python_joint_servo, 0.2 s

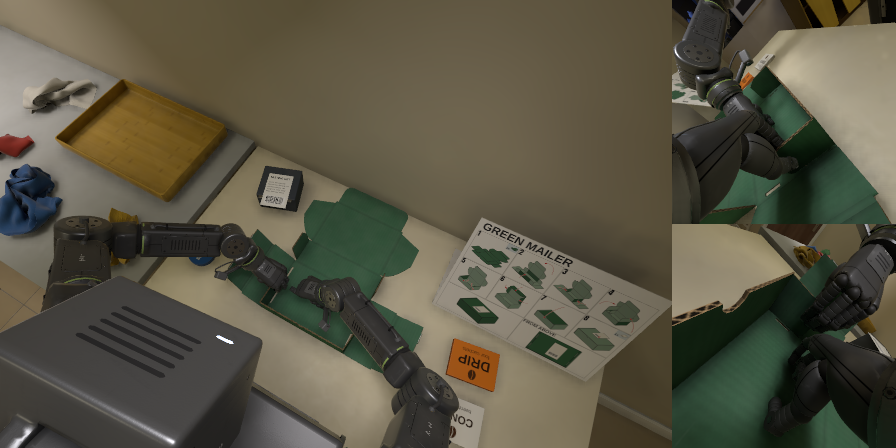R joints 33 12 -78 75 59 -43 -38, 368 90 1, 0 -1 -100, 0 100 -1, 32, tips 13 9 91, 13 70 91, 5 37 62, -8 34 56, -18 33 50. L joints 32 58 -75 102 89 -40 -66, 345 181 49, 0 0 -100, 1 100 0, 1, tips 14 -31 105, 15 -44 104, 3 -44 106, -11 -45 103, -23 -40 91. Torso joints 849. Base. Camera 141 -112 1036, 41 22 -89, 48 -88 1
right.servo_j([0.585, 0.206, -1.354, 1.303, 1.028, -0.753, -0.662])
right.gripper.move(0.032)
right.move_thumb(0.013, 0.009, 0.091)
right.move_index(0.013, 0.070, 0.091)
right.move_middle(0.005, 0.037, 0.062)
right.move_ring(-0.008, 0.034, 0.056)
right.move_little(-0.018, 0.033, 0.050)
left.servo_j([0.552, 1.005, -1.301, 1.774, 1.552, -0.699, -1.144])
left.gripper.move(0.001)
left.move_thumb(0.014, -0.031, 0.105)
left.move_index(0.015, -0.044, 0.104)
left.move_middle(0.003, -0.044, 0.106)
left.move_ring(-0.011, -0.045, 0.103)
left.move_little(-0.023, -0.040, 0.091)
torso.move(0.849)
base.move(0.000, 0.000, 0.000)

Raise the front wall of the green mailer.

right.servo_j([0.581, 0.198, -1.359, 1.280, 1.024, -0.750, -0.665])
right.gripper.move(0.037)
right.move_thumb(0.015, 0.007, 0.091)
right.move_index(0.012, 0.078, 0.094)
right.move_middle(0.006, 0.037, 0.062)
right.move_ring(-0.009, 0.034, 0.055)
right.move_little(-0.018, 0.033, 0.049)
left.servo_j([0.543, 1.042, -1.304, 1.839, 1.522, -0.685, -1.100])
left.gripper.move(0.005)
left.move_thumb(0.014, -0.029, 0.105)
left.move_index(0.014, -0.047, 0.104)
left.move_middle(0.003, -0.048, 0.106)
left.move_ring(-0.010, -0.048, 0.103)
left.move_little(-0.023, -0.044, 0.091)
